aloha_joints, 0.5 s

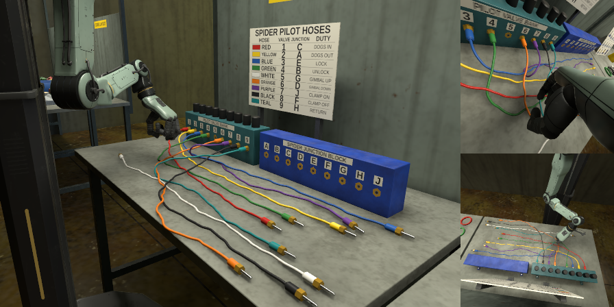R joints -56 -17 118 -28 -102 84, 297 174 88, -17 7 -98, 81 -56 -17, 11, tips 22 35 129, 23 77 131, 8 52 89, -13 49 80. Torso joints 813. Base. Camera 62 -1089 415, 36 89 -29, 93 -38 0
[-0.970, -0.302, 2.066, -0.482, -1.778, 1.465, 0.10, 0.022, 0.035, 0.129, 0.023, 0.077, 0.131, 0.008, 0.052, 0.089, -0.013, 0.049, 0.080, 0.813, 0.000, 0.000, 0.000]

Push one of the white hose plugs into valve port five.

[-1.380, -0.359, 2.072, -0.541, -1.758, 1.626, 0.10, 0.023, 0.034, 0.129, 0.023, 0.077, 0.130, 0.008, 0.053, 0.089, -0.013, 0.049, 0.080, 0.813, 0.000, 0.000, 0.000]
